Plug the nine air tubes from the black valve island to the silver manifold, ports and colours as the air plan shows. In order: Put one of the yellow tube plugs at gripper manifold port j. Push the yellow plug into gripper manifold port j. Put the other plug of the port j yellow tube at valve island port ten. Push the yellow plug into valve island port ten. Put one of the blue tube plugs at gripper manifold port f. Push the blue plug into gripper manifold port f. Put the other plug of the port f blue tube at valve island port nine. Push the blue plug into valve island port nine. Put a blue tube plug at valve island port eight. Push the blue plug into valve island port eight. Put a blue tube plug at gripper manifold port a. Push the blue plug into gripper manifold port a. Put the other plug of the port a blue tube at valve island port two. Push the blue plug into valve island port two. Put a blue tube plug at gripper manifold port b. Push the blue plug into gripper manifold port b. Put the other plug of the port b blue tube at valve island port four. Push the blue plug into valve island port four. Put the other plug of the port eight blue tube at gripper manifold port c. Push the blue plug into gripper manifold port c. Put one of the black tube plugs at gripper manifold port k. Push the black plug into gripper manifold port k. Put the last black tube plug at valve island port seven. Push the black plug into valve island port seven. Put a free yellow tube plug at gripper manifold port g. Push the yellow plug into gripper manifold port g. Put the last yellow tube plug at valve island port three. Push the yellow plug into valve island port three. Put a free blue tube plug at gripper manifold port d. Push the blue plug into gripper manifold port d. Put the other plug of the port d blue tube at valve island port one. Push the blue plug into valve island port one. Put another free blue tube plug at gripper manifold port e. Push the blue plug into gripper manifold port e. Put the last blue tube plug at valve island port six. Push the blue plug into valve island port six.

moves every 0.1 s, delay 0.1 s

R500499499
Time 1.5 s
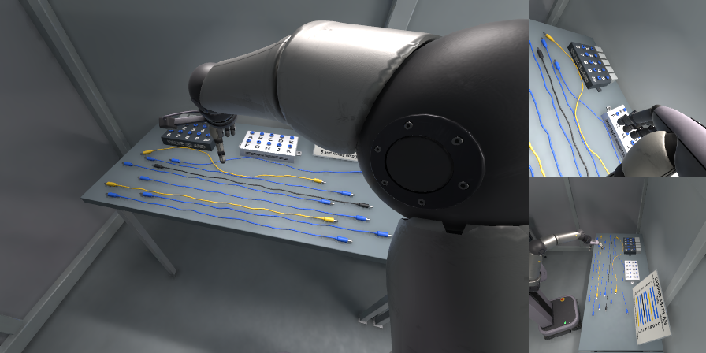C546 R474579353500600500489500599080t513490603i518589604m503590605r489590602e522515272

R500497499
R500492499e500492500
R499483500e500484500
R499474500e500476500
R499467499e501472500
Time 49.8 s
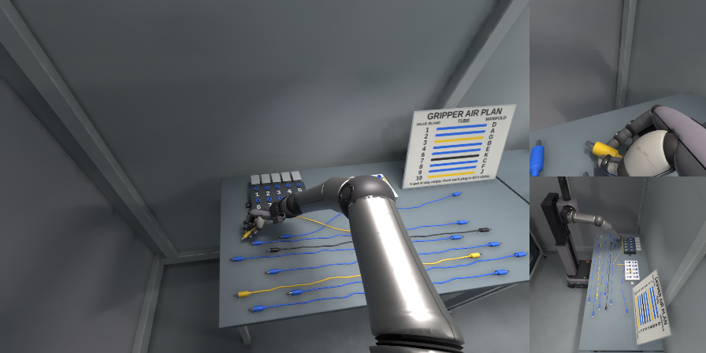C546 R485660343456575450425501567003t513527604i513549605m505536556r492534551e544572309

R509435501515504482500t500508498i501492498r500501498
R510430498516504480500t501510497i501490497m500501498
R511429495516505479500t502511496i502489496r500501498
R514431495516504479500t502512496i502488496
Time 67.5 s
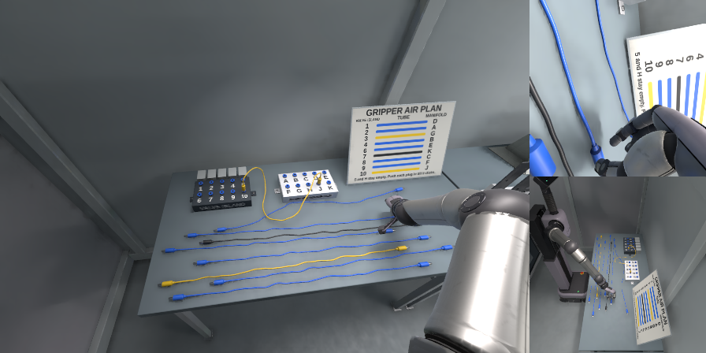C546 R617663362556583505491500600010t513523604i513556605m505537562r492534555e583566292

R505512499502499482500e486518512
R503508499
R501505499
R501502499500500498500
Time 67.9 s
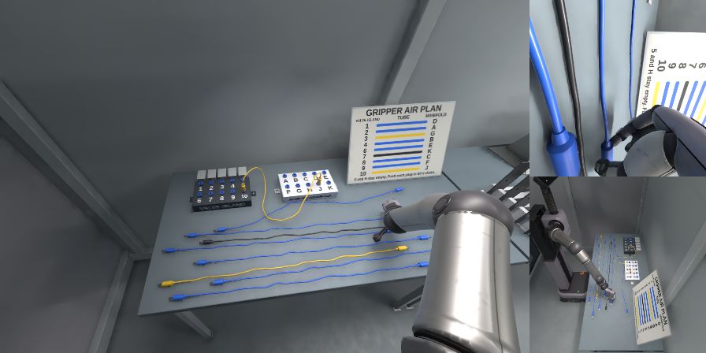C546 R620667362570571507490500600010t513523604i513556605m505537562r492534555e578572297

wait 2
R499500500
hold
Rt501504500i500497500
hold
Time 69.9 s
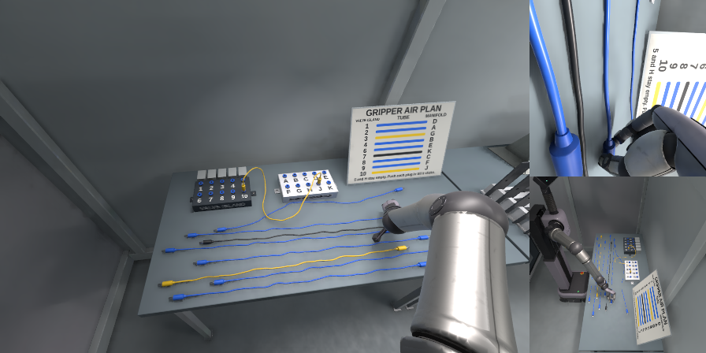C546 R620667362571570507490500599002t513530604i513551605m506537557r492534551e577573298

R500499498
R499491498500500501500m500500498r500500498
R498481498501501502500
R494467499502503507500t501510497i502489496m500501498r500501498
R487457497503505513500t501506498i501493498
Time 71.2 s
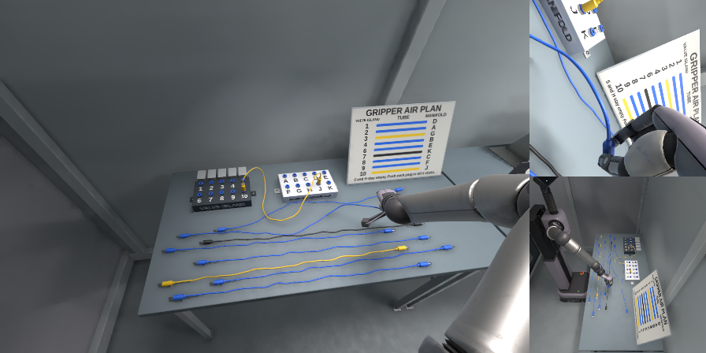C546 R595645354538592508506489599002t513529604i513551605m506538554r492536548e584546284

R433476475506508524500i502488496e512487474
R434477476506508523500e512493477
R435479484505508524500e510499484
R437481494505508524500e508505492
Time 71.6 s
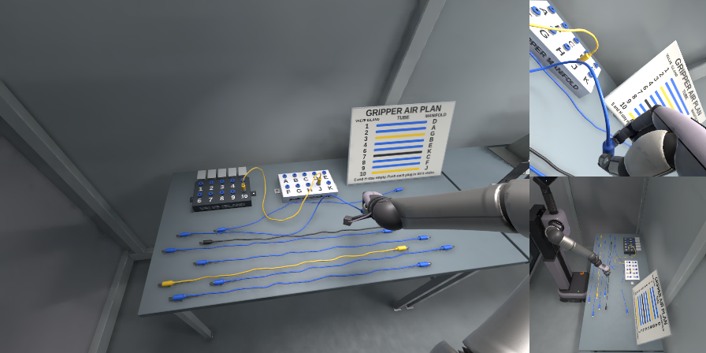C546 R572638346512598513520485597002t513529604i514551605m506538553r492537547e588541275

R441485509506509524500
R445489524506508524500
R449493538506508524500
R453495549506508524500
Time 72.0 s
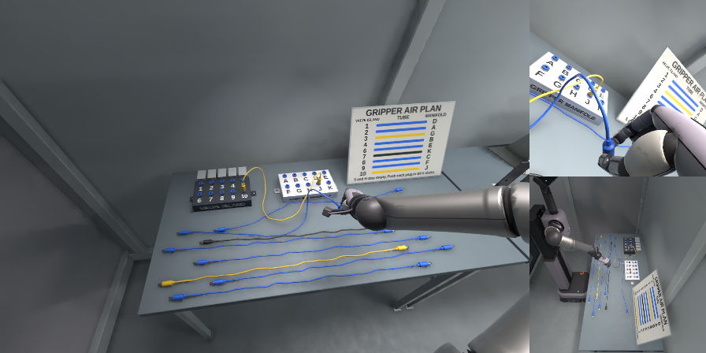C546 R555633348492598518530486594002t512529604i514551605m506538553r492537547e589543276

R454497555506508524500
R455498558506508524500
R455499559506508524500
R456500559507508524500
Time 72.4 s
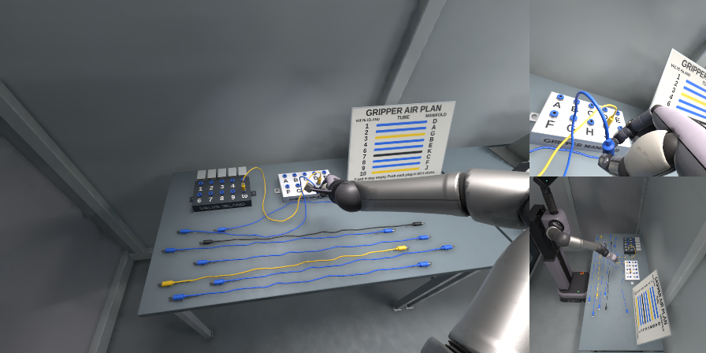C546 R541632363470592525542489590002t512529604i514551605m506538553r492537547e583549286

R458504557507508524500
R462510553507508523500
R471520543505507519500t502512496
R480528532504505514500
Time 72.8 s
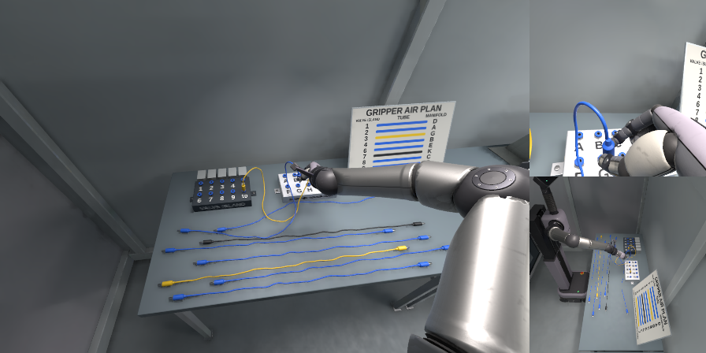C546 R527633381451580533551496586002t512529604i514551605m506538553r492537547e575558296

R489531521503504510500
R494529512
R498521506502501504500
Rt502511497i501490497
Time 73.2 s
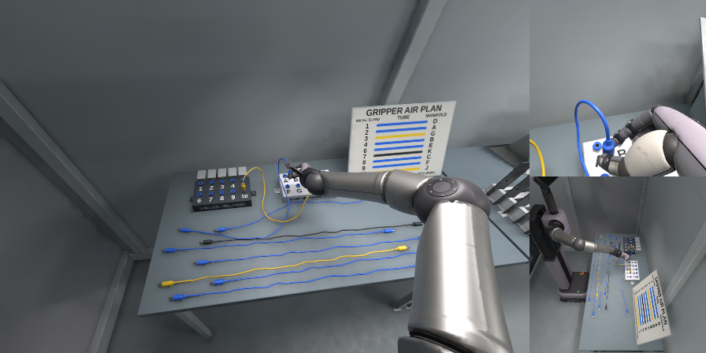C546 R522641389442572538555500583002t513529604i514551605m506538553r492537547e570570301

R499504500501500501500t502507498i500494498
Rt502505499i500495499m500500501r500499501
Rm500500502
Ri501494498r500499502
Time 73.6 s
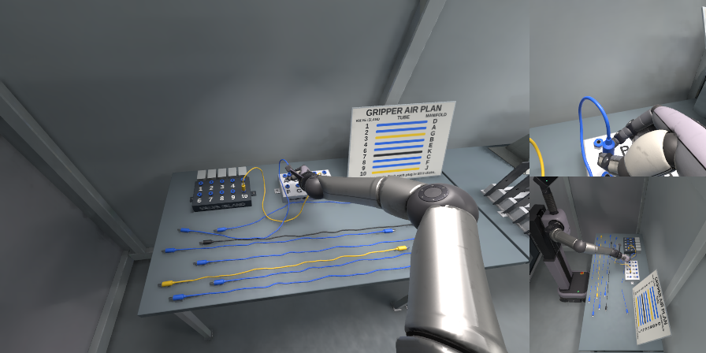C546 R522644390441571539556500583003t514529604i513552606m506538553r492536547e570573302

Rt500505499
hold
hold
hold
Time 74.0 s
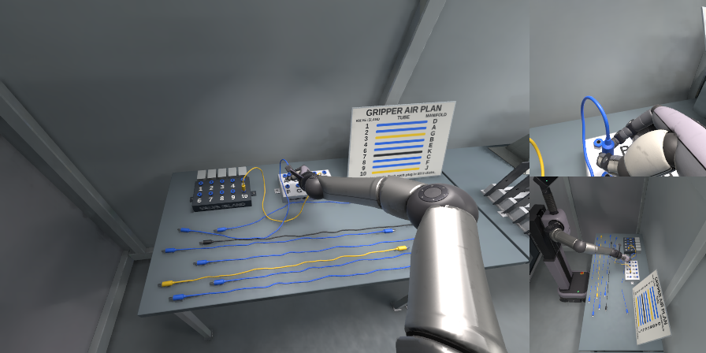C546 R522644390441571539556500583003t514528605i513551605m506538555r492535549e570573302

hold
R499508499505500497500
R498516498509500495500
R498519498509500495500
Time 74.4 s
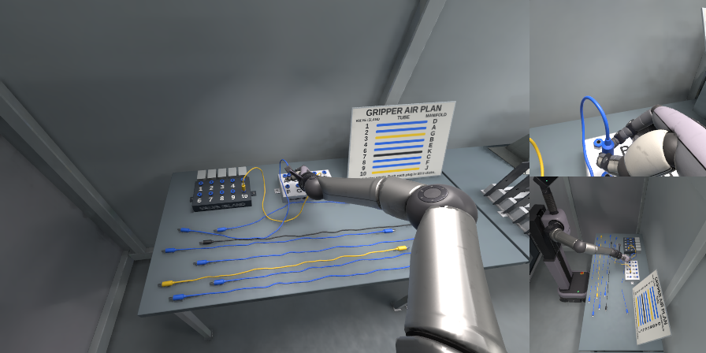C546 R522645390442571540556498583003t514528605i513551605m506538555r492535549e570574302

R498515498507500497500m500499501
R499509499t499506498
R499506499
R499506499
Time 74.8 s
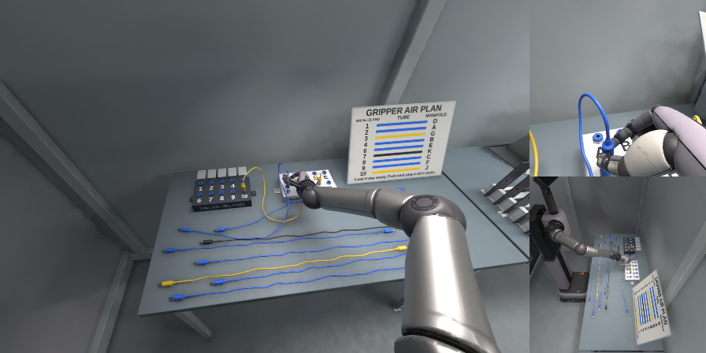C546 R522650390445570545555490583003t513529605i513551605m506537555r492535549e570580302

R499506499
R499506499t500507498i501493498
Rt499509497i501492498m500501499r500500499
Rt499510497i501491497m500501498
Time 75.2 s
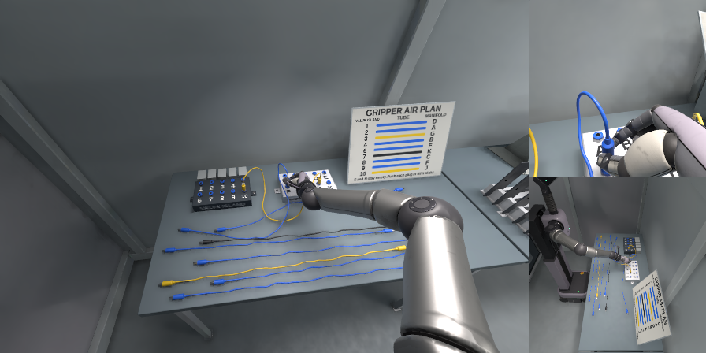C546 R522651391444569546555490583002t514529604i513551605m506537555r492535549e570582302

Rt499511497i502490497
Rt499512496i502488496r500501499
Ri502488496m500500499
hold
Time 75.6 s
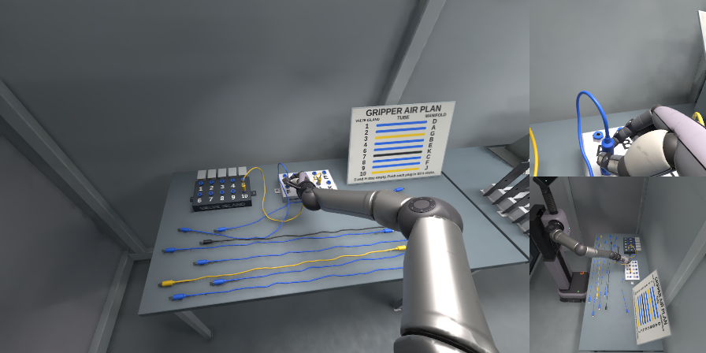C546 R522651391444569546555489583002t514530604i514551605m506538553r492536548e570582302

R499502500
R499499500
R500499499
R501499498
hold
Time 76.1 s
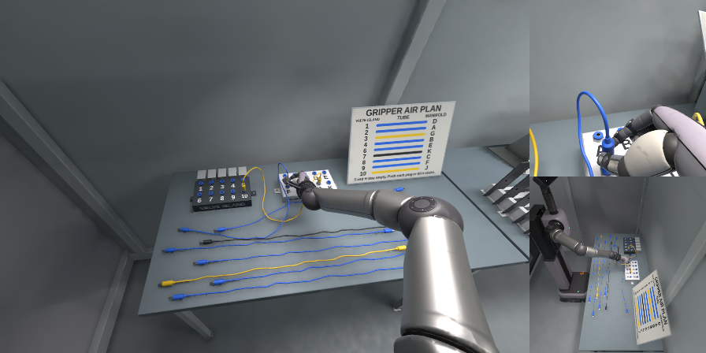C546 R522650391444569546555490583002t514530604i514551605m506538553r492536547e570581302

R501499498
hold
hold
Rt498508497i501491497
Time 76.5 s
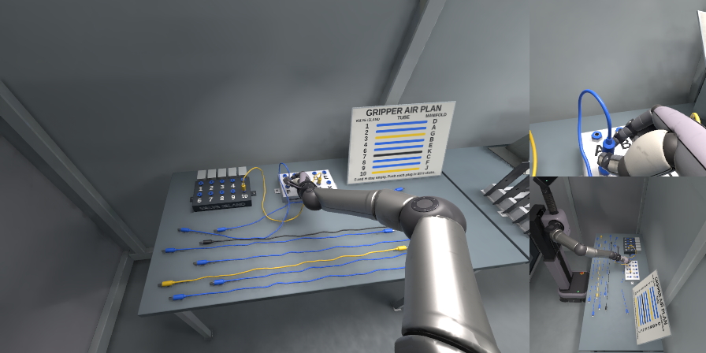C546 R522650390445569546555490583002t514530604i514551605m506538553r492536547e571581302

Rt498505498i501494498
R499500499t498506498m500500501r500499501
R498502500t499510497i501491497
R497505500i501490497r499500500
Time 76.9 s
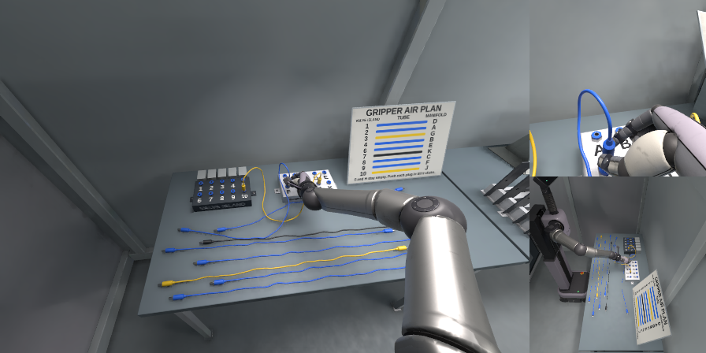C546 R522650390445570546555490583003t513529604i514551605m506538553r492536547e571581302

R497506501t500512496i501488496m500500499
R498508500t500514495i502486495
R499509500t500517494i503484494r500500499
R500510499t500518493i503482493
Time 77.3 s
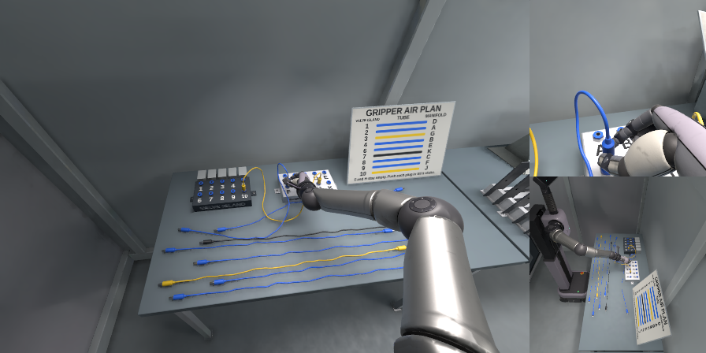C546 R522651391444569546555490583002t513529604i513551605m506538553r491536548e570582302

Rt500520491i503480491
Rt500521491i504479491
hold
hold
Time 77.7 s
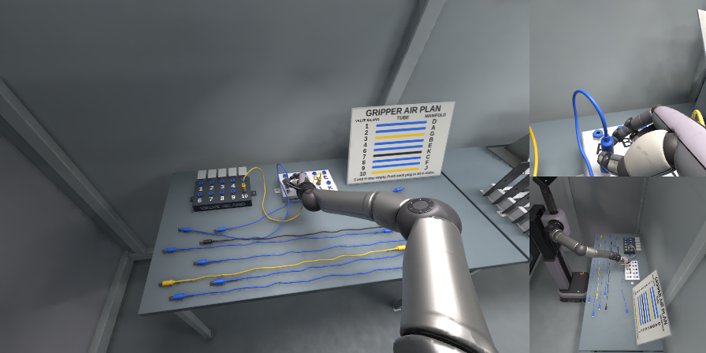C546 R522651391444569546556489582001t515530604i516550605m506538553r491536547e570582303

hold
hold
R499505498
R498501498
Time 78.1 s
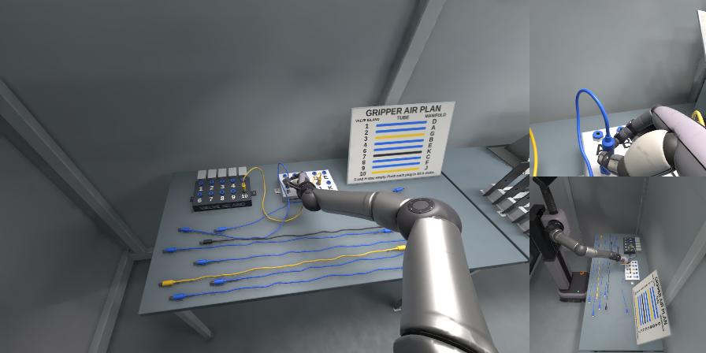C546 R522651391444569547556489582001t515530604i513550605m506538553r491536547e570582303

hold
R498503498e501501499
R499505498e500505500
R499507498e499506500
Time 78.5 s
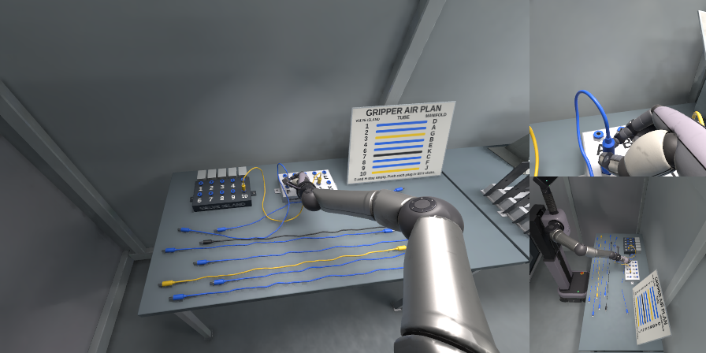C546 R521651390444569546555489583001t513530604i513551605m506538553r491536547e570582302

Re499505500
R499507499
hold
hold
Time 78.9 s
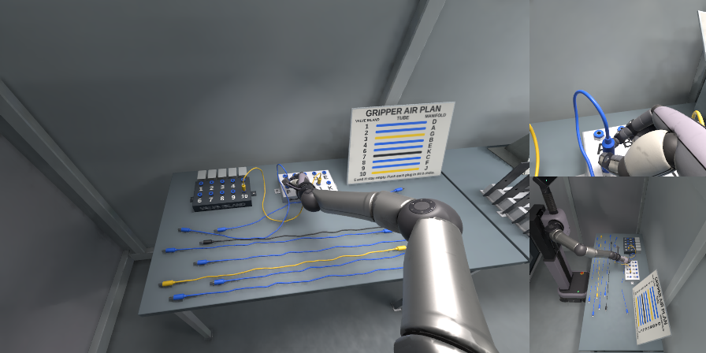C546 R521651390444569546555489583001t513530604i513551605m506538553r491536547e570583302

R500507499
Rt499520491i504478490
R500506499
R500504501
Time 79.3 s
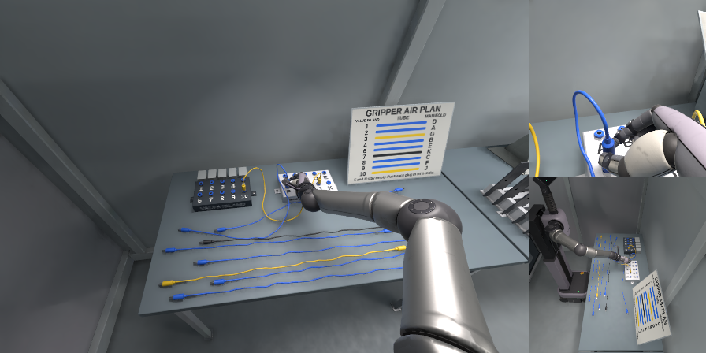C546 R521651390444569546555489583001t513530604i513551605m506538553r491536547e570583302

R501501504
Rt501522491i502480491
hold
R501504502
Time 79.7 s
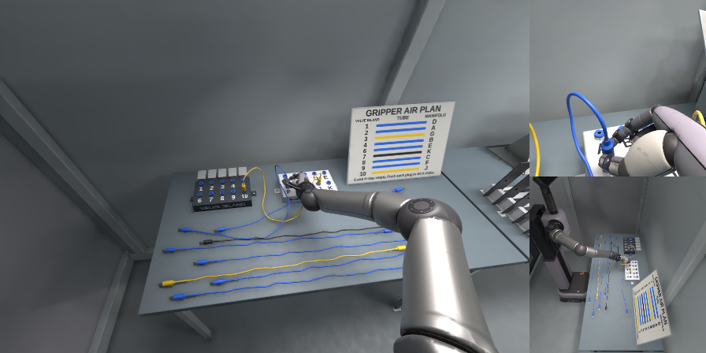C546 R521651391444569546555490583002t512529604i515549605m506538553r491536547e570582302

R500507501
hold
R500507501
hold
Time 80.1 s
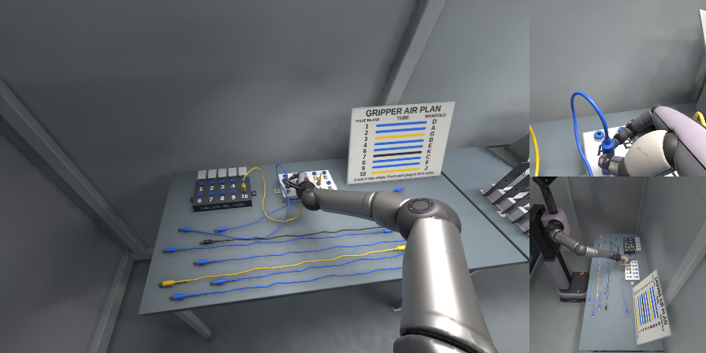C546 R521651391444569546555490583002t512529604i513549605m506538553r491536547e570583303

hold
hold
R500504498
R500501496
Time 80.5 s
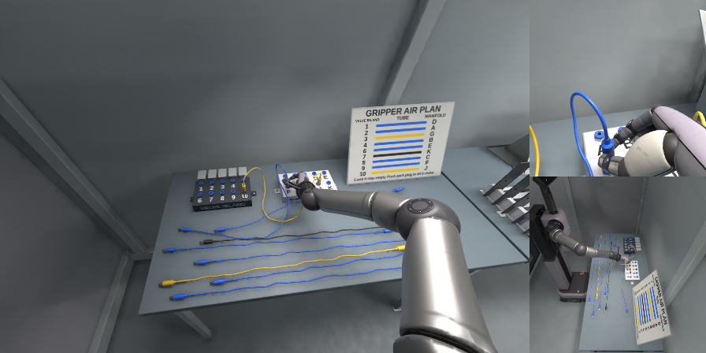C546 R521651391444569546555490583002t513529604i513549605m506538553r491536547e570583303

R500501496
R499502497
R499505498
R499506498
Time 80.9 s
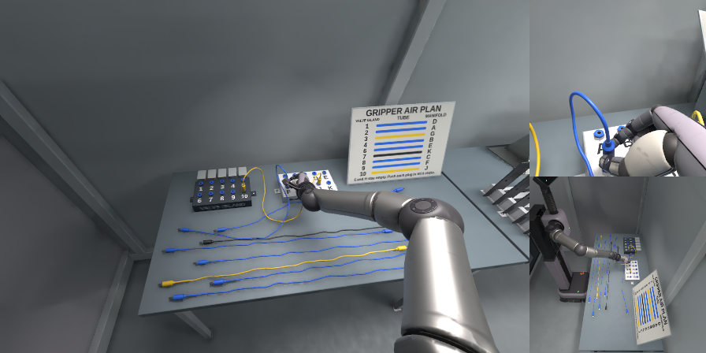C546 R521651390444569546555490583002t511529604i513549605m506538553r491536547e571582302

R500507499t504523491
hold
R500506500
hold
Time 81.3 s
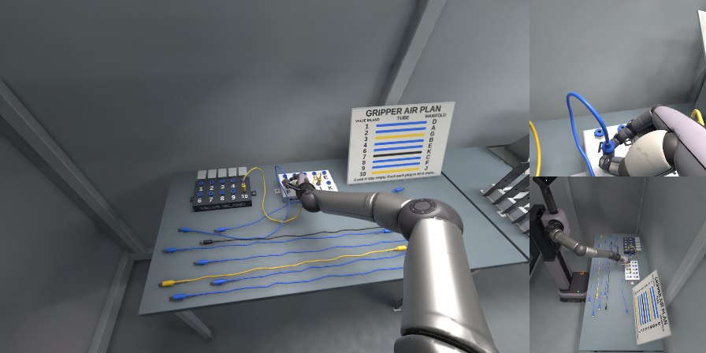C546 R521651390444569546555489583002t511529604i513549605m506538553r491536547e571583302

hold
R500504500t503520492i503484494
R501502501t503518493i502486495
R502501503t503517494i502487495
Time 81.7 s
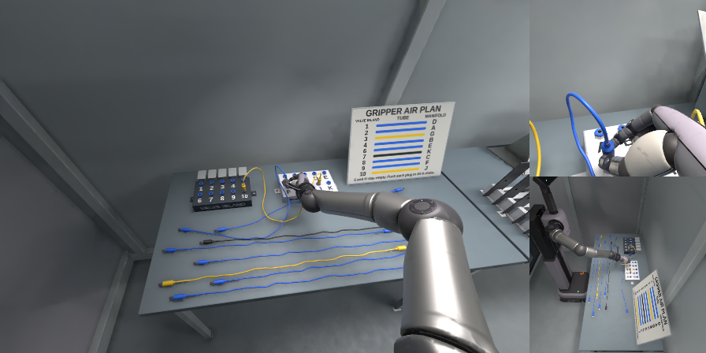C546 R521651390444569546555489583002t511529604i514549605m506538553r491536547e571583302

R503500504t503516494
R502499504t503515495i502488496
R501498502
R500496501t501514495i502488496
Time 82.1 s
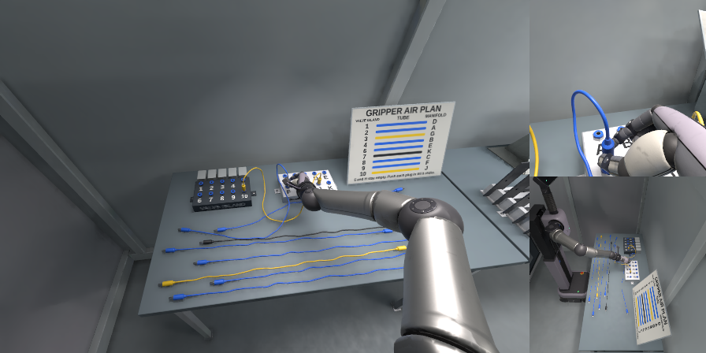C546 R522651390444569546555490583002t513529604i513550605m506538553r491536547e570582302

R499495500
R499495499t499509497i501491497
Rt499505498i500495498
Rm500500501r500500501
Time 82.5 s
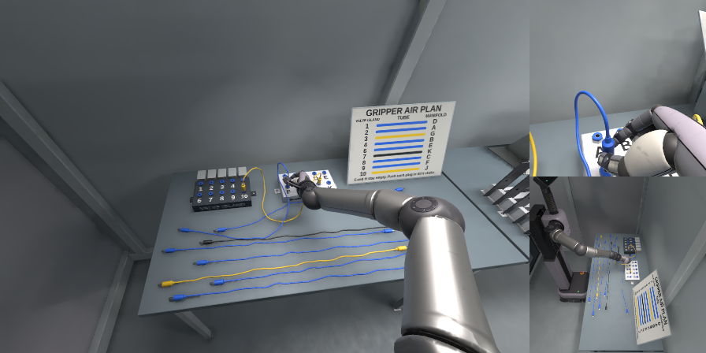C546 R522650390444570546555490583002t513530604i513551605m506538553r491536547e570581301

Rm500500502r500500502
hold
hold
R498498499497500505500
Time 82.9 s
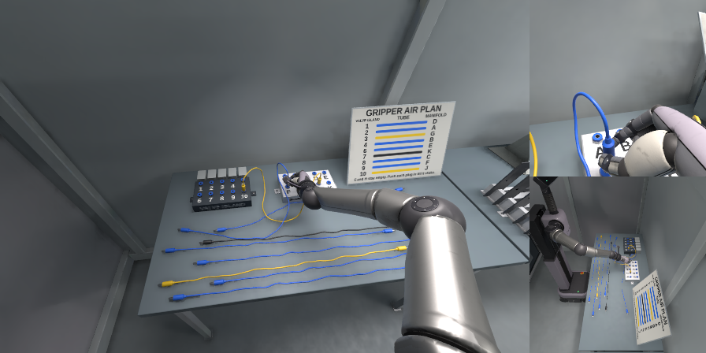C546 R522650390445570546555490583003t512529604i513552605m506537554r491536548e570581302

R498498500494500509500
R498498500494500509500
hold
hold
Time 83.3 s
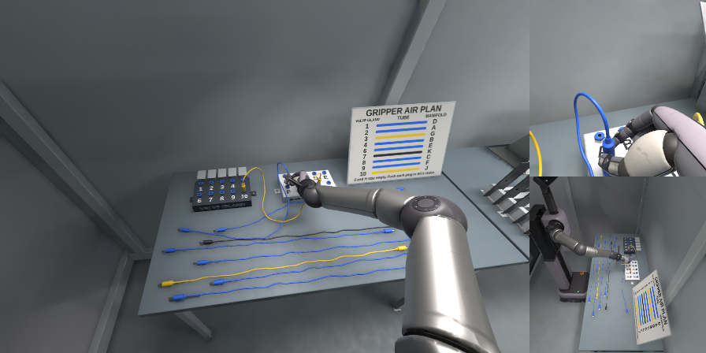C546 R521649390440567542556498583003t512529604i513552605m506537554r491536549e571580301

hold
hold
hold
hold
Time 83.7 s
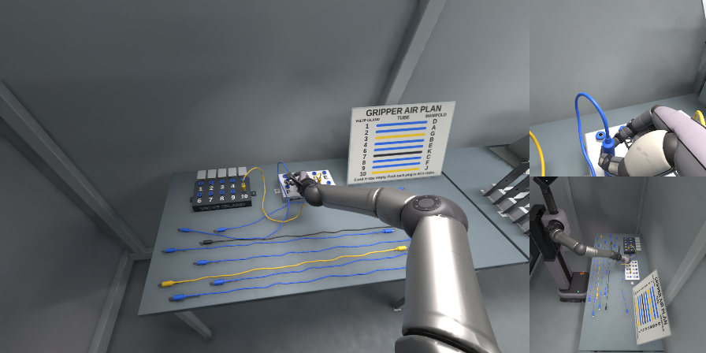C546 R521649390439567542556500583003t512529604i513552605m506537554r491536549e571580301

hold
hold
R499500499
R499501498
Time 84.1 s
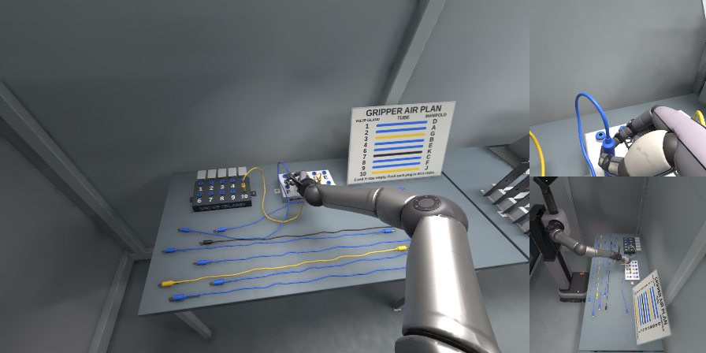C546 R521649390439567542556500583003t512529604i513552605m506537554r491536549e571580301

hold
R500502499
R500502499
R500502499
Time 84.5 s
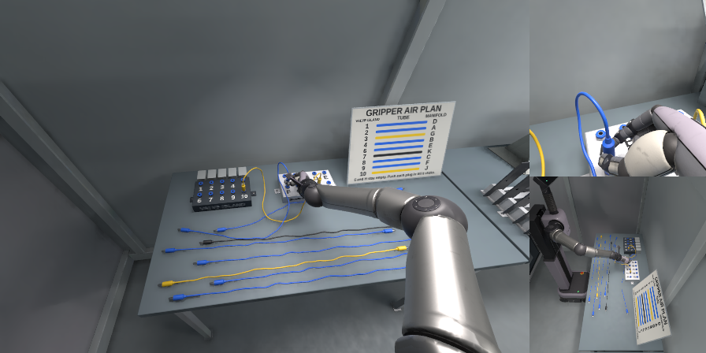C546 R521650390439567542556500583003t512529604i513552605m506537554r491536549e571580301

R499503499
R499504499
R499505499
R499505499
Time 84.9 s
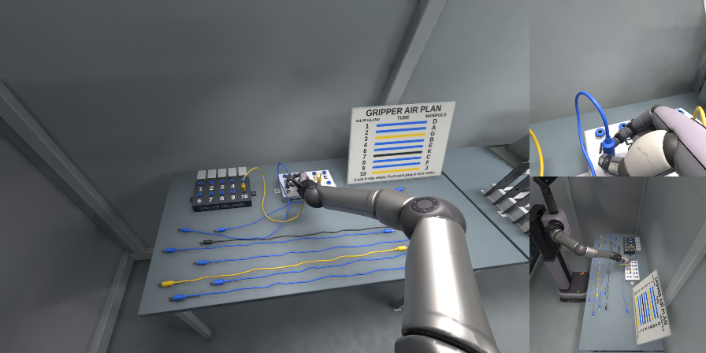C546 R521651390439567542556500583002t512529604i513552605m506537554r491536549e571582301

R499505499
Rt500506498i501493498r500499500
Rt500508498i501491498
Rt500509498i502490498m500500499r500500499
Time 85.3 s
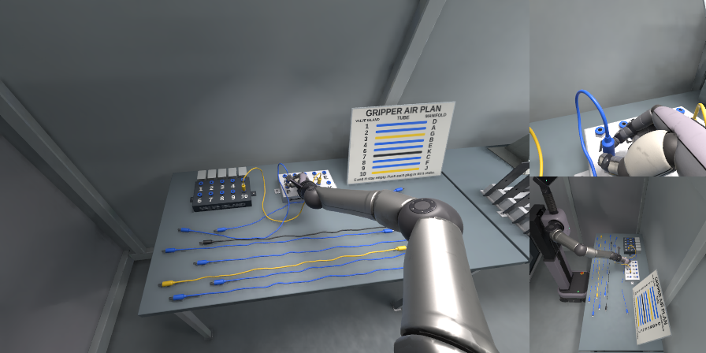C546 R521652391439567542556499583002t513529604i513552605m506537554r491536549e570582302

Rt500510497i502489497
Rt500511497i502487496r500501498
Rt500512496i502487495
Rt501517494i503482493
